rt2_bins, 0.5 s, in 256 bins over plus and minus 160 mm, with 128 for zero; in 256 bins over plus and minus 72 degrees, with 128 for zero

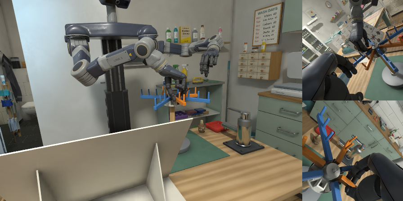R 557 154 244, 14 3 -99, 5 100 4, 7, tips 15 35 124, 24 57 125, 7 57 125, -10 43 56, -22 41 51. L 443 376 322, 22 -27 -94, -60 72 -35, 40, tips 15 -19 125, 24 -74 125, 6 -74 125, -10 -40 66, -21 -39 59. Base. Camera 1178 -178 402, -92 32 -23, 34 94 -5

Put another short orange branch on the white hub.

0 128 131 128 128 128 134 255 128 128 129 128 128 129 128 128 128 128 128 128 128 128 128 128 128 128 128 128 128 150 128 128 128 128 128 128 128 128 128 128 128 128 128 128 128 128 128 128
